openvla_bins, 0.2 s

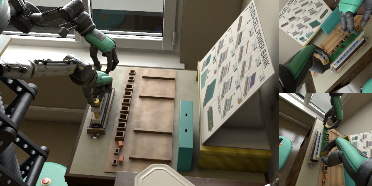R -138 22 1263, 1 78 62, 35 -59 73, 15, tips 15 32 124, 24 61 126, 5 62 125, -10 40 59, -21 39 54. L -122 -85 1400, 2 80 61, -93 -20 29, 16, tips 16 -31 124, 24 -61 126, 7 -63 125, -9 -40 59, -21 -40 54. Base. Camera 1714, 0 -79 -61

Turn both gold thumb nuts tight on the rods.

127 127 129 128 156 150 1 128 127 129 128 128 128 128 128 128 128 129 127 128 129 126 127 128 129 126 157 150 2 128 128 128 128 128 128 128 128 128 127 127 127 128 127 127 128 128 128
